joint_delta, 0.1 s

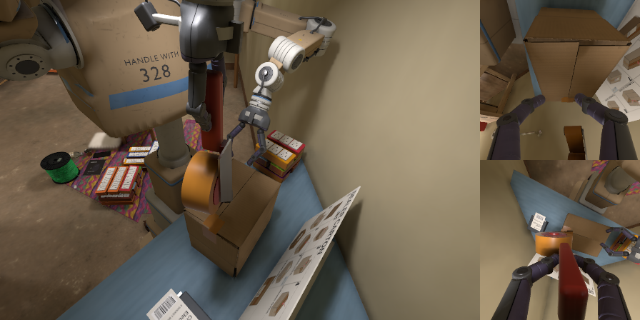R joints 150 3 -126 87 -70 59 50, 373 -150 550, 1 -6 -100, -40 91 -6, 15, tips 0 -7 146, 0 25 146. L joints 81 32 -92 127 -52 -18 6, 307 35 299, 12 -58 -81, 98 19 1, 47, tips 0 32 146, 0 -32 147. Torso joints 722. Base. Camera 579 -340 741, -42 58 -70, 76 64 7

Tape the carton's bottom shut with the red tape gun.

R501501502503499498503485t500527483i500465484 L500500500499500500500501t500500500i500499500 B500500500
